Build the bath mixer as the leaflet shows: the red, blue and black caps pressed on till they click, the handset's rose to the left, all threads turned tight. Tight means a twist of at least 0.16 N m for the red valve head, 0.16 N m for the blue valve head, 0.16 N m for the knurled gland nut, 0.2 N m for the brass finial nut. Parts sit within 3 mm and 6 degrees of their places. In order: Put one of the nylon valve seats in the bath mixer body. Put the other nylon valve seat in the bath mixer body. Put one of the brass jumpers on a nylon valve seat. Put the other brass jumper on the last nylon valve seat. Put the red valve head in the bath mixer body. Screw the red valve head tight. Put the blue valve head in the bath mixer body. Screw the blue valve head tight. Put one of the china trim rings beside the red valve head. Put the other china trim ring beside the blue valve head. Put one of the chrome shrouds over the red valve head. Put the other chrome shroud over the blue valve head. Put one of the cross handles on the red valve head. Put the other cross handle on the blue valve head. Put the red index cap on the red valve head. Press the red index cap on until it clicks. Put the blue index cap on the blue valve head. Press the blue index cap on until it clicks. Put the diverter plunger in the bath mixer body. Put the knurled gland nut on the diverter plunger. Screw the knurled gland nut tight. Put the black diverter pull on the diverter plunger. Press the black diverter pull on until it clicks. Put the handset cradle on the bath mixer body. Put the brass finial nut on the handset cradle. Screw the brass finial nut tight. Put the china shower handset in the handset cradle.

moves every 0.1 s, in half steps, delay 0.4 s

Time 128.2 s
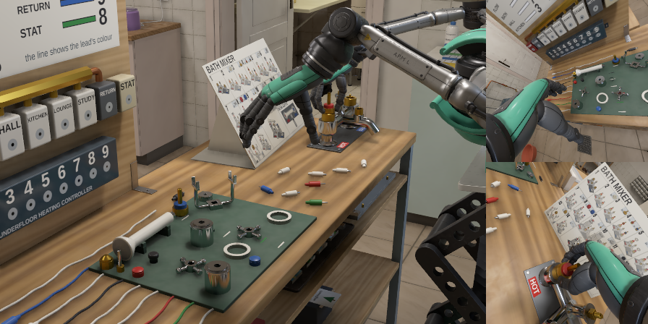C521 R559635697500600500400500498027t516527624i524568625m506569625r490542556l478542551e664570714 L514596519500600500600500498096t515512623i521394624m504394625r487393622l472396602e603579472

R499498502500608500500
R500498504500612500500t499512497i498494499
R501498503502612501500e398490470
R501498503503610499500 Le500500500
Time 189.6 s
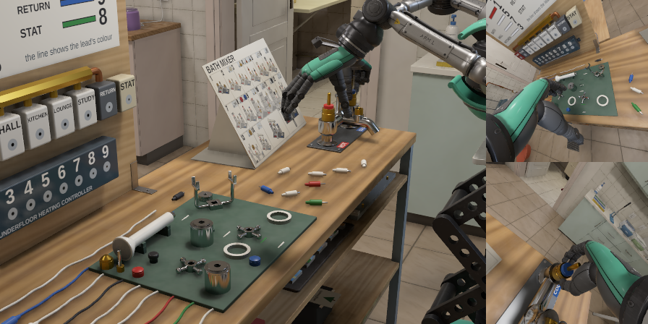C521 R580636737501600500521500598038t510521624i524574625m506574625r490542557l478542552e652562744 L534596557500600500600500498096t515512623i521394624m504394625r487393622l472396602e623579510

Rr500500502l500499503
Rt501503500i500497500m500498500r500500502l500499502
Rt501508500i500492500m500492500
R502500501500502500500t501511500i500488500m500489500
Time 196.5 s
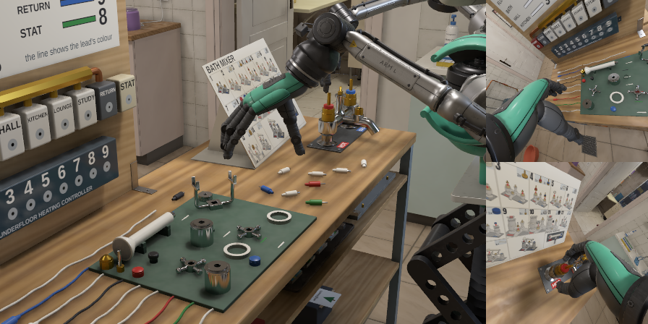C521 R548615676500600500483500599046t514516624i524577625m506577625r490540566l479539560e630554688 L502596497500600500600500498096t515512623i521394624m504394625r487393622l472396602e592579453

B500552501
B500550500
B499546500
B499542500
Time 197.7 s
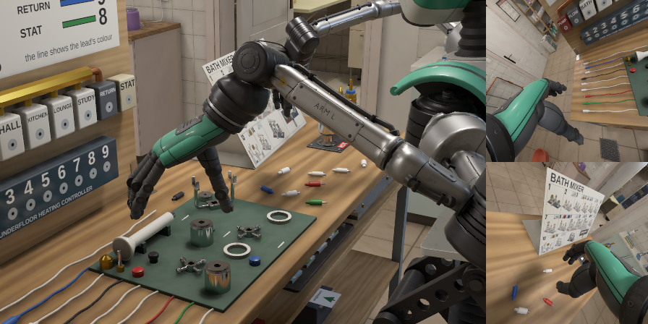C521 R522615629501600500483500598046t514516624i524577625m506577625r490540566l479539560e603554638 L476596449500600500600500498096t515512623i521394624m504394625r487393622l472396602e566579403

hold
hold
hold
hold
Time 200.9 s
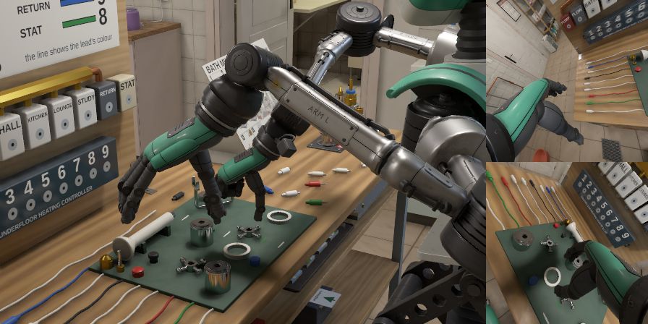C521 R495642535500600500400500498063t515508624i524585625m506585625r490540566l479539560e559565605 L475596447500600500600500498096t515512623i521394624m504394625r487393622l472396602e564579400

hold
R499512504
R495526507
R495538507
R496544505
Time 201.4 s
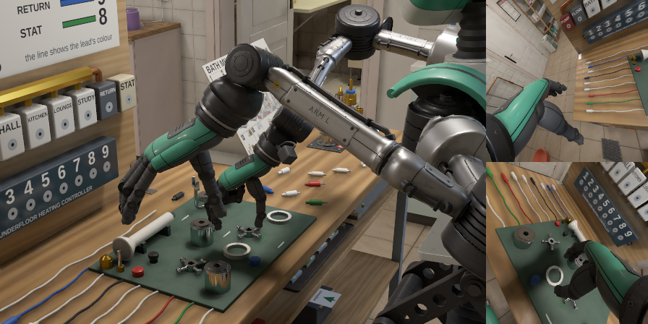C521 R495643535500600500400500498063t515508624i524585625m506585625r490540566l479539560e559566605 L475596447500600500600500498096t515512623i521394624m504394625r487393622l472396602e564579400

R500544500
R500538500e494518493
R502532501501500503500
R502522501
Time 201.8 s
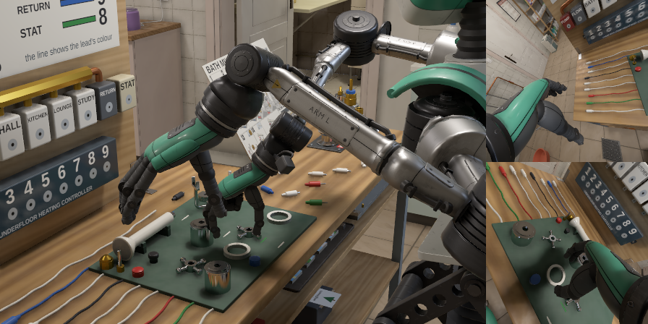C521 R494652536501600500400501498063t515508624i524585625m506585625r490540566l479539560e558570605 L475596447500600500600500498096t515512623i521394624m504394625r487393622l472396602e564579400

R500512500500500500500
R500504500
Rm500501500
Rt500501500
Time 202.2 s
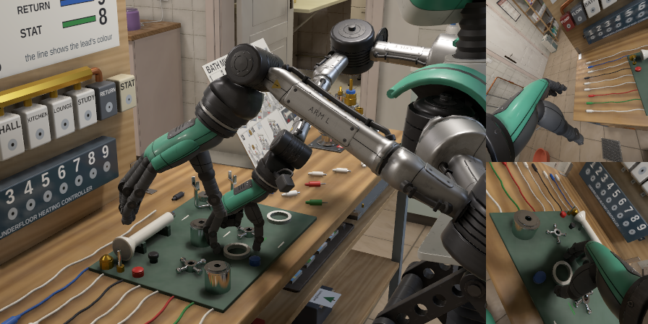C521 R494658536499600500400499498063t515507624i524585625m506585625r490540566l479539560e557574604 L475596447500600500600500498096t515512623i521394624m504394625r487393622l472396602e564579400

Rt500504500i500496500m500498500
Rt500510500i500491500m500492500
Rt500503500i500499500m500499500
Rt500508500i500498500m500497500r500501499l500500499
Rt501512499i499497500m500496499r500500497l500500497
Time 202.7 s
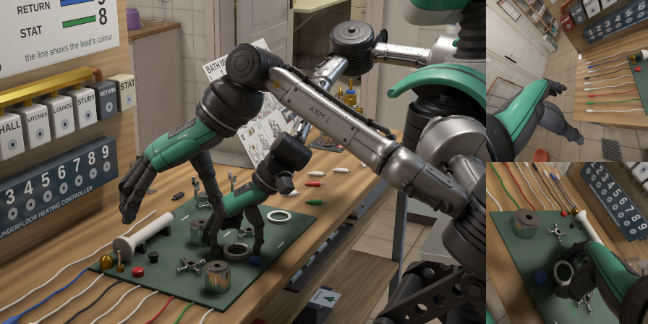C521 R494658536500600500400500498061t515508624i524583625m506585625r490540566l479539560e557574604 L475596447500600500600500498096t515512623i521394624m504394625r487393622l472396602e564579400

Rt501514499i499494500m500495499l501500497
R499502502t501513499i499494500m500495500r500500497
R499490502i500494500m500494500r500500497l501501497
R499474502t500511499i500493499
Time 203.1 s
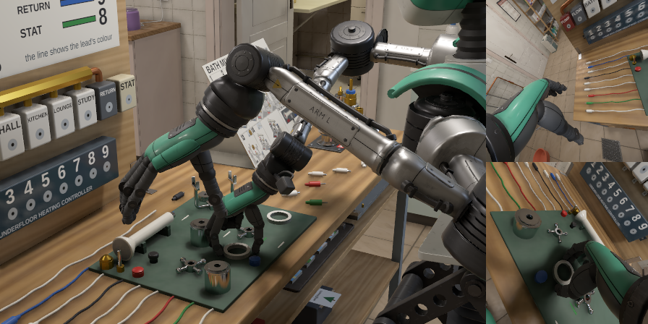C521 R494658536500600500400500498049t515515624i524579625m506579624r490540564l479539558e557574604 L475596447500600500600500498096t515512623i521394624m504394625r487393622l472396602e564579400

R500446500m500494499r500500497l500500498
R502424501r500501497l500500498e510454506
R502412501e514446508
R502408501e515450506
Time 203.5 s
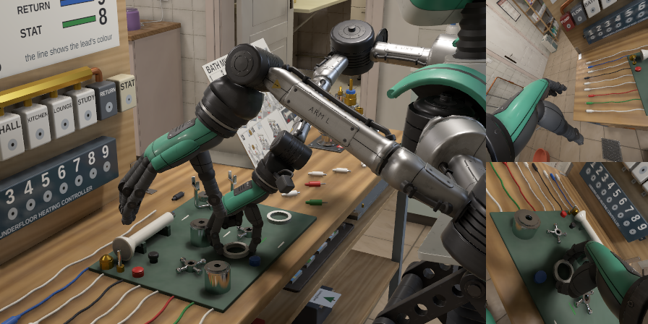C521 R494654536500600500400500498047t515515624i524578625m506578625r490540560l479540555e558573605 L475596447500600500600500498096t515512623i521394624m504394625r487393622l472396602e564579400

R504408512r499501498l500501498e523452518 Le500502500
R509410525e531456525
R516418541e541462538
R517430548500502500500t501512499r500502499l500501499e543468539
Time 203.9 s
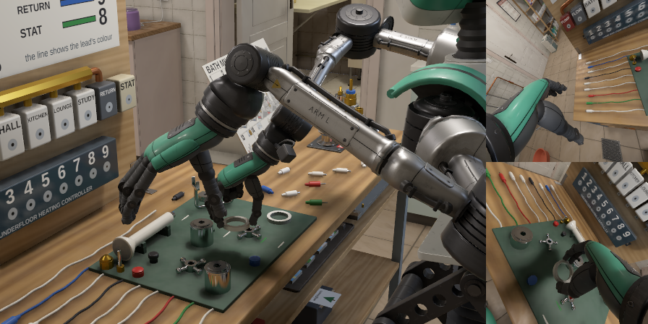C521 R494638536499600500400499498047t515515624i524577625m506578625r491540558l479540553e561563607 L475596447500600500600500498096t515512623i521394624m504394625r487393622l472396602e564579400

R516448541
R510462528
R506482513501500498500
hold
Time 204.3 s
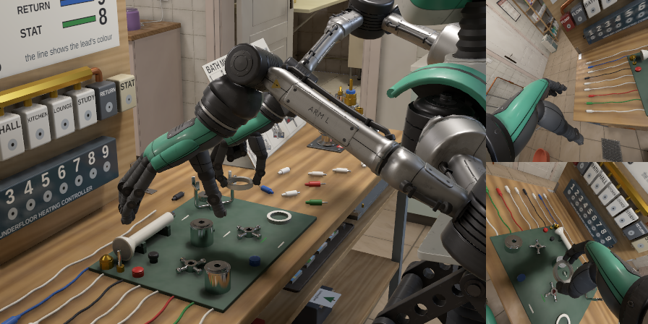C521 R497620544499600500400499498047t515515624i524577625m506578625r490542556l478541551e569554614 L475596447500600500600500498096t515512623i521394624m504394625r487393622l472396602e564579400

R499498502
hold
hold
hold
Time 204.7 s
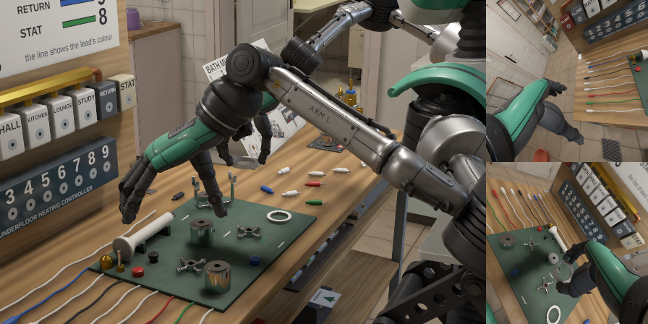C521 R499615548500600500400500499047t515515625i524577625m506578625r490543556l478542551e572552617 L475596447500600500600500498096t515512623i521394624m504394625r487393622l472396602e564579400

R508500518
R518500542
R528500569
R535500589500502500500e571506559
R540500600e584508559
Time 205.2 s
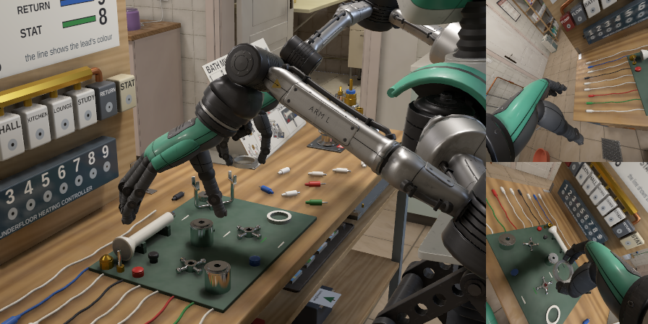C521 R499615548500600500400500499047t515515625i524577625m506578625r490543556l478542551e573552618 L475596447500600500600500498096t515512623i521394624m504394625r487393622l472396602e564579400

R543498603501502498500e592512556
R542498605t502512499e594522550
R540500604501502498500e595524542
R542500605e596528534
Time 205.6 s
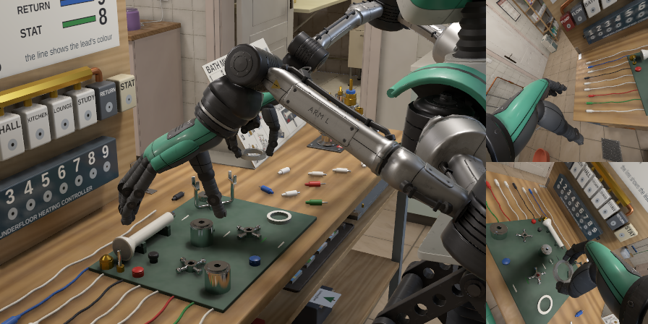C521 R505615564499600500400499499047t515515625i524577625m506578625r490543556l478542551e588554630 L475596447500600500600500498096t515512623i521394624m504394625r487393622l472396602e564579400

R543498603500502500500e595530525
R542500605e592534517
R540500604501502498500e588534511
R540498604501502498500e580532504
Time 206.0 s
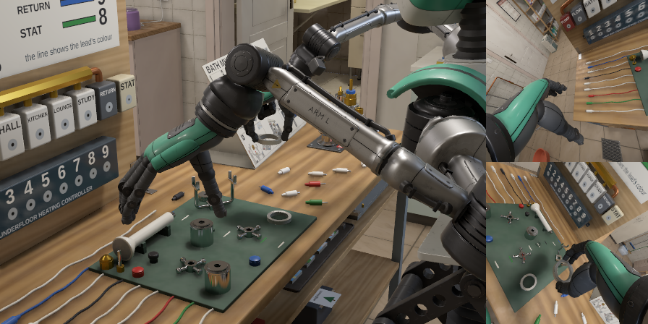C521 R514615587499600500400499501047t516515625i524577625m506578625r490543556l478542551e609560639 L475596447500600500600500498096t515512623i521394624m504394625r487393622l472396602e564579400

R540498604501502498500e572530498
R543500603501502498500e567528494
R543500603
R542500605500502500500
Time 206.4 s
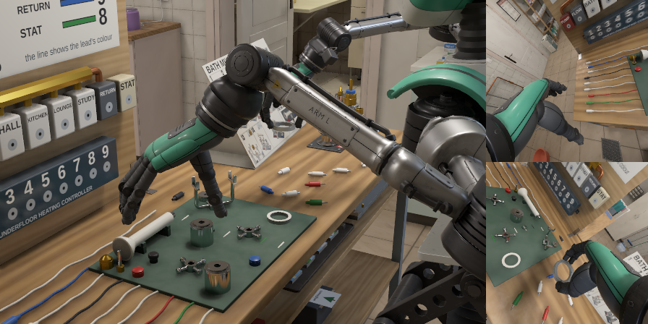C521 R523615609499600500400499502047t516515625i524577625m506578625r490543556l478542551e628567642 L475596447500600500600500498096t515512623i521394624m504394625r487393622l472396602e564579400

R540500604
R540498604501502498500
R540498604
R543500603501502498500
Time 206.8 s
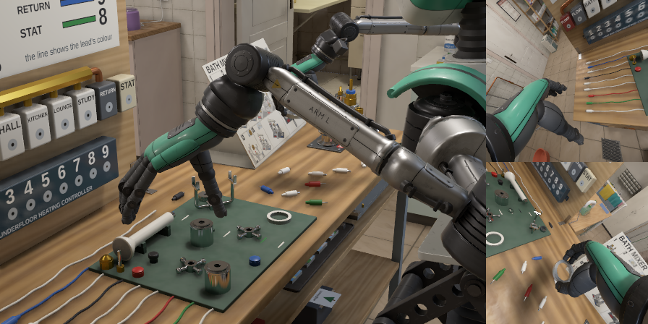C521 R532615632499600500400499503047t516515625i524577625m506578625r490543556l478542551e642573640 L475596447500600500600500498096t515512623i521394624m504394625r487393622l472396602e564579400

R543498603
R541498602500502500500
R540500604
R540500604502502501500
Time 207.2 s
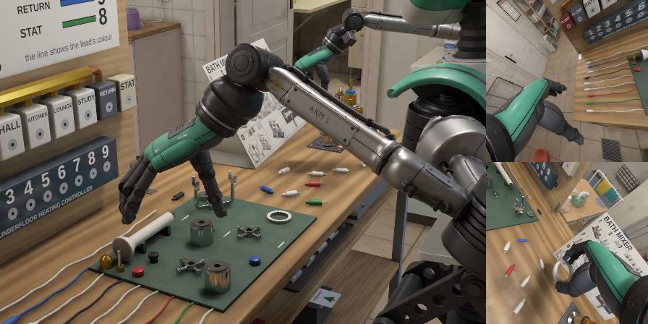C521 R543615657500600500400500505047t516515625i524577625m506578625r490543556l478542551e647576639 L475596447500600500600500498096t515512623i521394624m504394625r487393622l472396602e564579400

R541502602503502499500
R538512595
R533526580500502500500t500512498i499494500e475490507 Le502500501
R519536549
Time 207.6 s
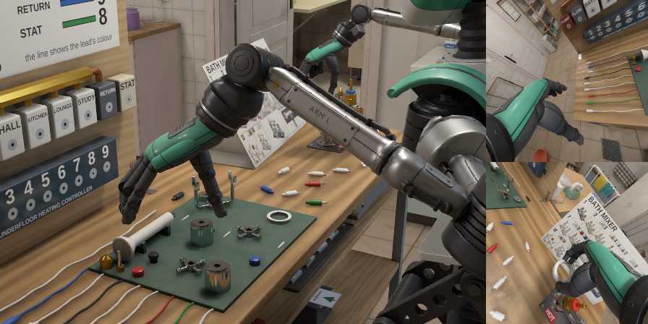C521 R552615680500600500400500506047t516515625i524577625m506578625r490543556l478542551e647576639 L475596447500600500600500498096t515512623i521394624m504394625r487393622l472396602e564579400

R509536521
R502526505
hold
hold
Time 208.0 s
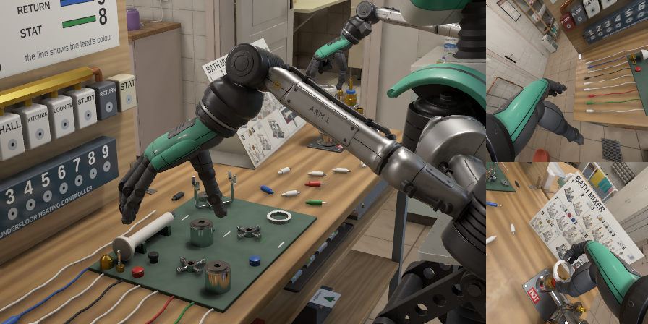C521 R558620697499600499400499507047t515516625i524578626m506578625r490543556l478542551e642575640 L475596448500600500600500498096t515512623i521394624m504394625r487393622l472396602e564579400

R501500498
hold
hold
hold
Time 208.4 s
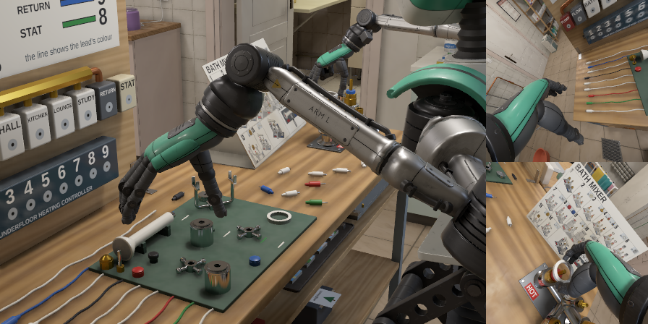C521 R558623697500600500400500507047t515516625i524578626m506578625r490543556l478542551e642576640 L475596447500600500600500498096t515512623i521394624m504394625r487393622l472396602e564579400

R500510500
R503520499501502498500
R503522499
R503518499
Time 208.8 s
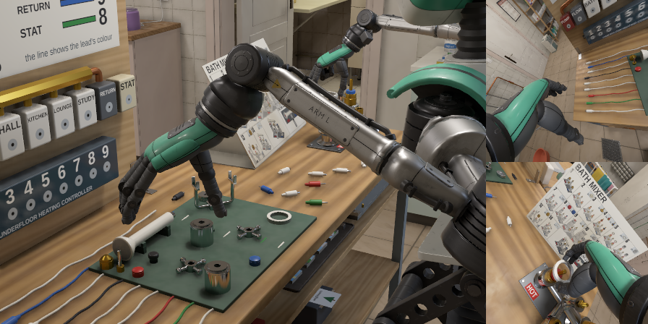C521 R559623697499600500400499507047t515516625i524578626m506578625r490543556l478542551e642576640 L475596447500600500600500498096t515512623i521394624m504394625r487393622l472396602e564579400

R501516498
R500514500
R500518500
R500522500
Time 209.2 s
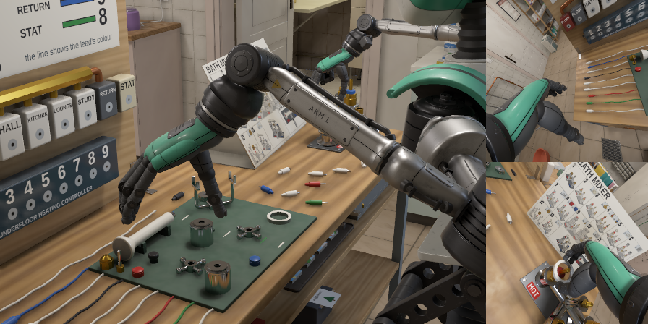C521 R559628697500600500400500508047t515516625i524578626m506578625r490543556l478542551e643576640 L475596447500600500600500498096t515512623i521394624m504394625r487393622l472396602e564579400

R500526500
R500528500
R500528500
R501526498
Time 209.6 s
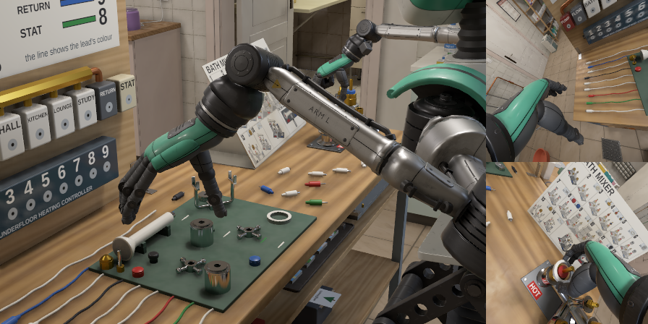C521 R559632697500600500400500508047t515516625i524578626m506578625r490543556l478542551e642577640 L475596447500600500600500498096t515512623i521394624m504394625r487393622l472396602e564579400

R500520500
R500514500
R500506500
hold
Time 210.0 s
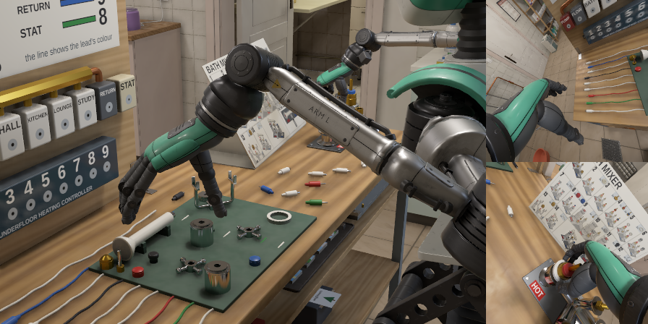C521 R559638697500600500400500508047t515516625i524578626m506578625r490543556l478542551e642578641 L475596447500600500600500498096t515512623i521394624m504394625r487393622l472396602e564579400

hold
Rt500506499i499497499m500497499
Rt500501500i500499500m500499500
Rt500499500i500501500m500501500
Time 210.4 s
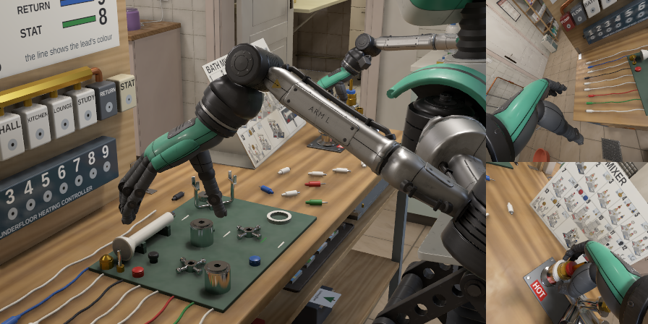C521 R559640697500600500400500508047t515516625i524578626m506578625r490543556l478542551e642578641 L475596447500600500600500498096t515512623i521394624m504394625r487393622l472396602e564579400

Rt500499500i500502500m500502500
Rt500498500i500503500m500503500
Rt500498500i500503500m500503500
Rt500494500i500506500m500506500r500499504l500499503
Rm500504500
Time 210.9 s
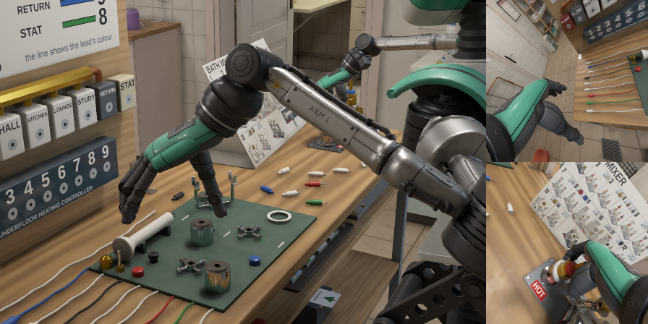C521 R559640697500600500400500508051t515514625i524579626m506580625r490543556l478542551e642578641 L475596447500600500600500498096t515512623i521394624m504394625r487393622l472396602e564579400

Rr500498507l501498506
Rt500499500l500499503
R500492500r500500503l500500503
R500480500r500500502l500500502
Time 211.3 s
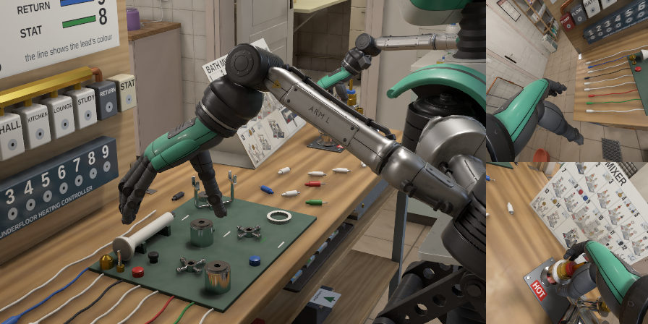C521 R559640697500600500400500508061t515509625i524585626m506585625r490542559l478541553e642578641 L475596447500600500600500498096t515512623i521394624m504394625r487393622l472396602e564579400

R500460500r500500502
R500438500l501500502
R499420497r500500501
R497410492l501500501
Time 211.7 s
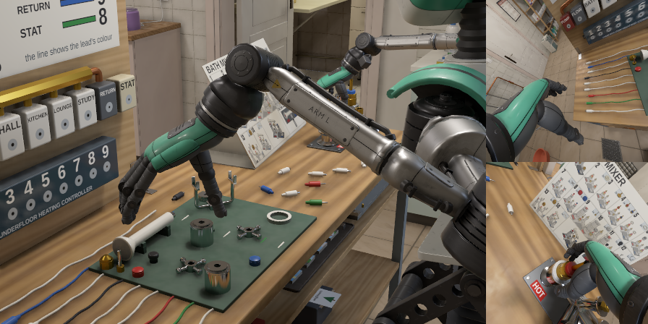C521 R559637697500600500400500508063t515508625i524586625m506585625r490541564l478540558e642578641 L475596447500600500600500498096t515512623i521394624m504394625r487393622l472396602e564579400

R489420468
R477448435500502500500
R469476410500504500500
R467492399498504499500
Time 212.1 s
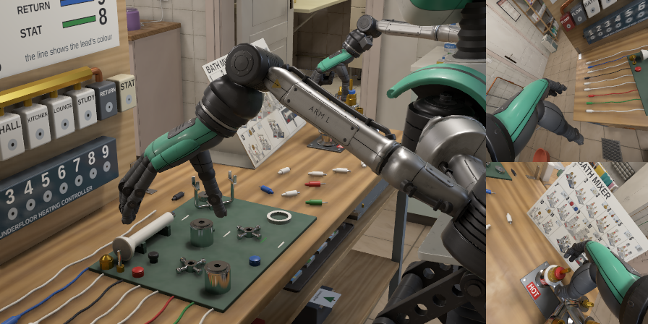C521 R559622696500600501400500508063t515508625i524586625m506585625r490541565l479540559e643576640 L475596447500600500600500498096t515512623i521394624m504394625r487393622l472396602e564579400

R464498395498504499500
R464502397500504500500
R464500397500504500500
R466500396497504501500
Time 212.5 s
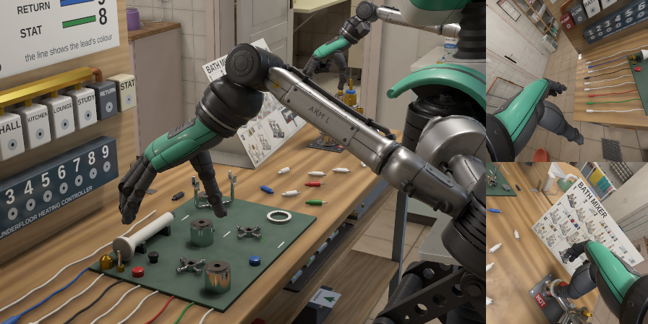C521 R553615679500600501401500510063t515508625i524586625m506585625r490541566l479540559e649577638 L475596447500600500600500498096t515512623i521394624m504394625r487393622l472396602e564579400

R466500396497504501500
R464500395
R464500395500504500500e475482509 Le502500501
R464500397e466478510
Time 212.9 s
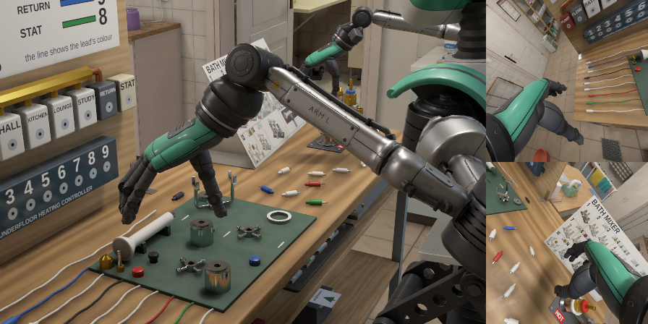C521 R544615654500600501401500514063t515508625i524586625m506585625r490541566l479540559e650578638 L475596447500600500600500498096t515512623i521394624m504394625r487393622l472396602e564579400

R464498397499504502500e458476509
R466502396498504499500e449470510
R466500396500504500500e435468511
R464500395500504500500e430464509
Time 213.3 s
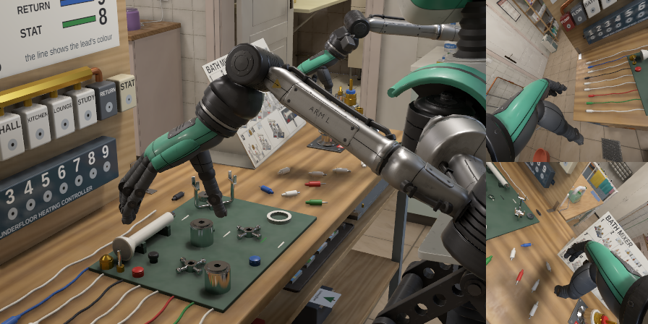C521 R537615634500600501401500516063t515508625i524586625m506585625r490541566l479540559e645574640 L475596447500600500600500498096t515512623i521394624m504394625r487393622l472396602e564579400

R464500395497504501500
R465498398497504501500
R465500398500504500500
R465510398500504500500
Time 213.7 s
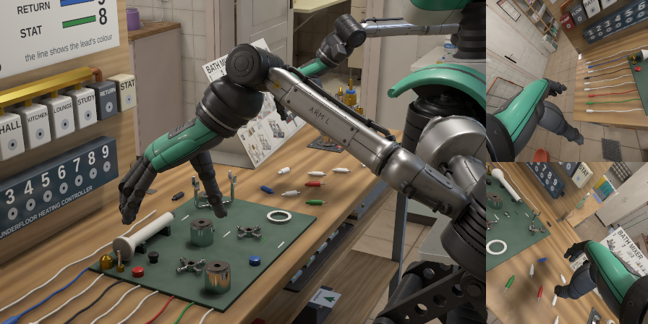C521 R530615611501600501402500519063t515508625i524586625m506585625r490541566l479540559e631568642 L475596447500600500600500498096t515512623i521394624m504394625r487393622l472396602e564580400

R467522405499504502500e400474475
R471538415e408484472
R479556434499502502500e422502475
R487572456e440518483
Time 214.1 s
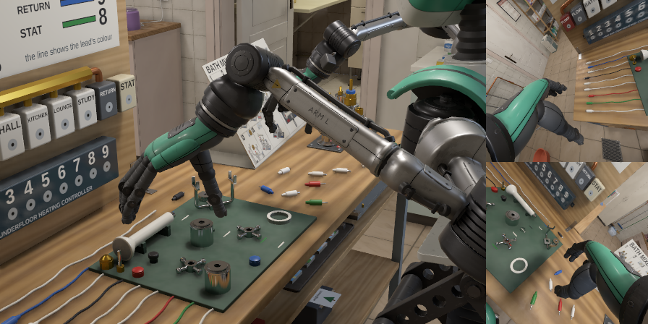C521 R522616589501600501403501522063t515508625i524586625m506585625r490541566l479540559e610560640 L475596447500600500600500498096t515512623i521394624m504394625r487393622l472396602e564580400

R494572476
R497556490
R499536497
R500514500
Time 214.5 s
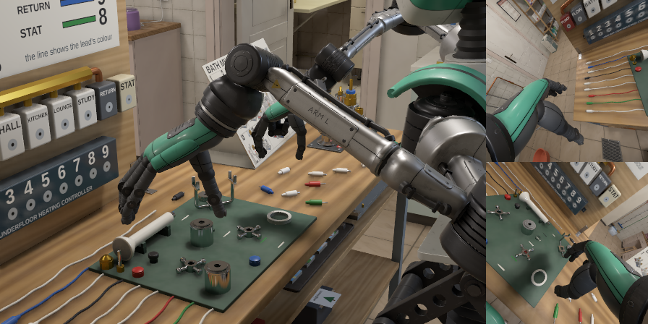C521 R517628575500600501403500524063t515508625i524586625m506585625r490541566l479540559e593560634 L475596447500600500600500498096t515512623i521394624m504394625r487393622l472396602e564580400

R502502501500500500500
hold
hold
R500500500
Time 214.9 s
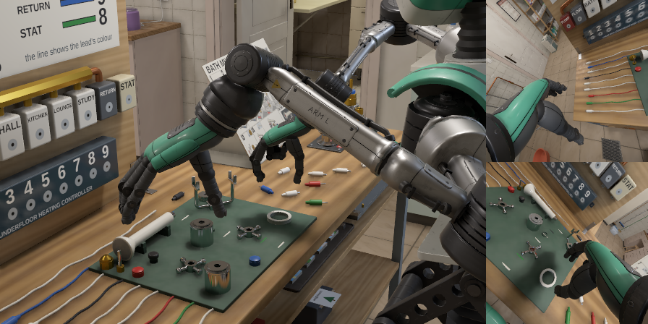C521 R517636573500600500403500524063t515508625i524586625m506585625r490541566l479540559e589564634 L475596447500600500600500498096t515512623i521394624m504394625r487393622l472396602e564580400

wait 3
R500514500
R501530498
R501542498
R502548501
R502552501e488524497
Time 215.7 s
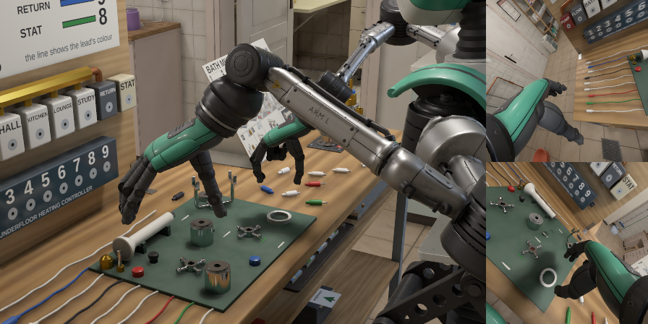C521 R517637573500600500403500524063t515508625i524586625m506585625r490541566l479540559e589564634 L475596447500600500600500498096t515512623i521394624m504394625r487393622l472396602e564580400

R500552500e485524494
R500548500e487524495
R500542500e489522496
R502534501
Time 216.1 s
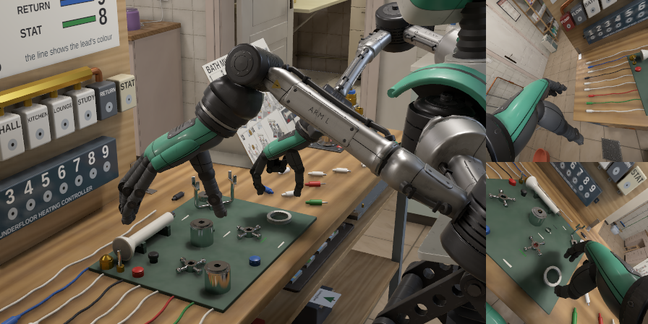C521 R517647573500600500403500524063t515508625i524586625m506585625r490541566l479540559e587570633 L475596447500600500600500498096t515512623i521394624m504394625r487393622l472396602e564580400

R503524499
R500512500
hold
hold
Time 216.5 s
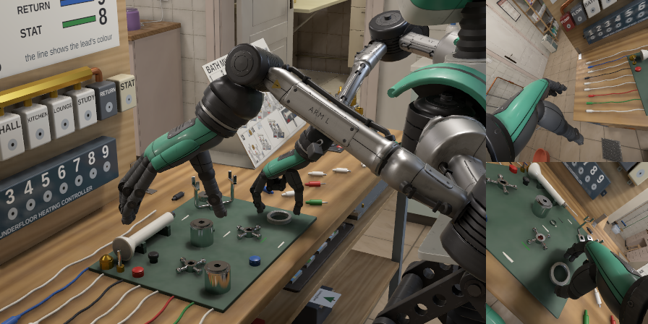C521 R517656573501600500403500524063t515508625i524586625m506585625r490541566l479540559e584574633 L475596447500600500600500498096t515512623i521394624m504394625r487393622l472396602e564580400

Rm500501500
Rt500502500i500497500m500498500
Rt500508500i500492500m500492500
Rt500512500i500488500m500489500
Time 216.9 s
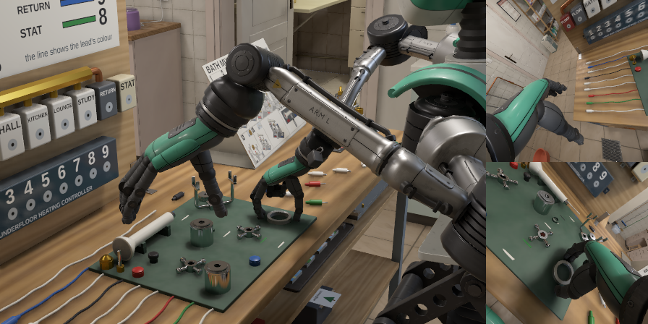C521 R517658573500600500403500524063t515507625i524585625m506585625r490541566l479540559e584575633 L475596447500600500600500498096t515512623i521394624m504394625r487393622l472396602e564580400

Ri500494500m500495500
Rt500504500i500495500m500496500
Rt501502500i500499500m500498500
Rt501506499i500497499m500496499r500500499l500500499
Rt501511499i499495500m500495499r500500497l500500497
